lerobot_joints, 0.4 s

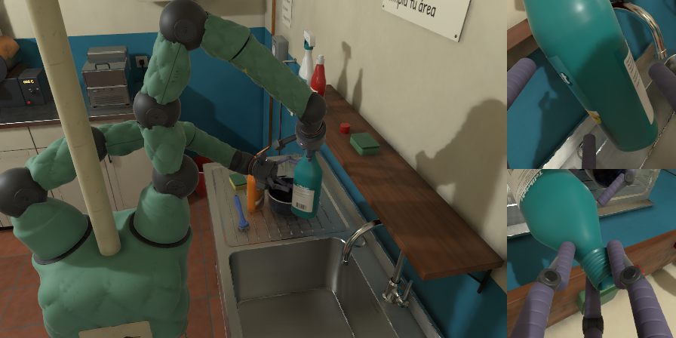R joints 91 -26 19 120 49 45 -73, 153 -583 1379, 52 -23 -82, 73 63 28, 35. L joints -55 91 13 44 91 72 46, 197 -564 1239, -68 -73 0, -73 68 0, 102. Torso joints 513. Camera -785 -225 1970, 82 -16 -55, -19 -98 0
{"right_j1.pos": 91.3, "right_j2.pos": -26.4, "right_j3.pos": 18.6, "right_j4.pos": 119.7, "right_j5.pos": 49.5, "right_j6.pos": 44.5, "right_j7.pos": -73.0, "right_grip.pos": 34, "left_j1.pos": -54.6, "left_j2.pos": 91.0, "left_j3.pos": 13.5, "left_j4.pos": 44.3, "left_j5.pos": 90.8, "left_j6.pos": 72.2, "left_j7.pos": 46.4, "left_grip.pos": 100, "t1.pos": 513.1}

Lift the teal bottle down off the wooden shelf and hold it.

{"right_j1.pos": 83.4, "right_j2.pos": -31.4, "right_j3.pos": 18.4, "right_j4.pos": 125.5, "right_j5.pos": 47.8, "right_j6.pos": 39.1, "right_j7.pos": -66.3, "right_grip.pos": 20, "left_j1.pos": -54.7, "left_j2.pos": 91.0, "left_j3.pos": 13.5, "left_j4.pos": 44.3, "left_j5.pos": 90.8, "left_j6.pos": 72.2, "left_j7.pos": 46.4, "left_grip.pos": 100, "t1.pos": 513.3}
